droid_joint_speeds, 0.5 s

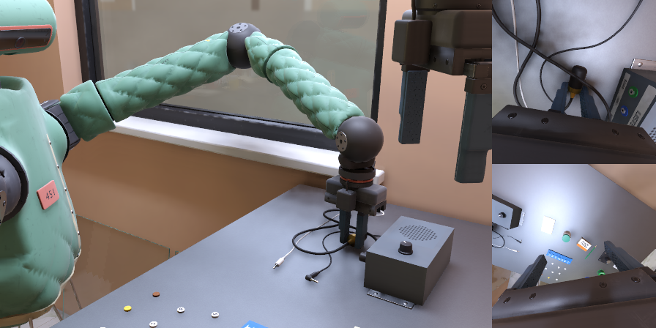R joints -14 127 25 92 125 -95 16, 683 -565 1239, 0 0 -100, 0 -100 0, 110. L joints 113 14 -114 94 112 -72 114, 760 -108 918, 0 0 -100, 68 -73 0, 24. Torso joints 524. Camera 471 -983 1361, 8 95 -30, 100 -8 0

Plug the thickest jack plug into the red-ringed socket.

[0.00, 0.00, 0.00, 0.00, 0.00, 0.00, 0.00, 0.00, 0.01, 0.00, 0.01, 0.00, 0.01, -0.02, -0.01, 0.68, -0.001]
